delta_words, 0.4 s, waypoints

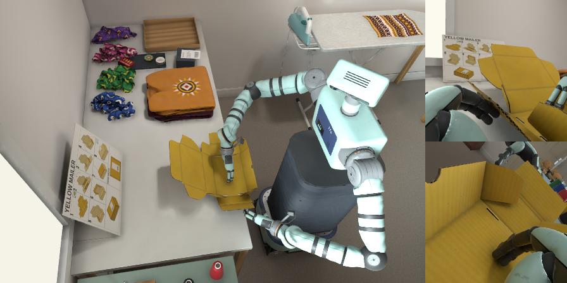R 133 1354 799, 0 100 -1, 9 -1 -100, 64, tips 13 0 104, 18 77 105, 3 77 104. L 235 1312 594, -23 56 79, 95 29 8, 63, tips 13 -1 104, 17 -76 105, 3 -77 105. Base. Camera 1368, 3 81 59, 100 -4 0

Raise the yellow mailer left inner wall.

R down 10 away 1 tipaway 0 close 2t500503501i500500500m500500501 L left 30 up 24 away 6 tipnear 15 cw 23 tipleft 8 open 1t500500500i501497500m500500500 B500500500
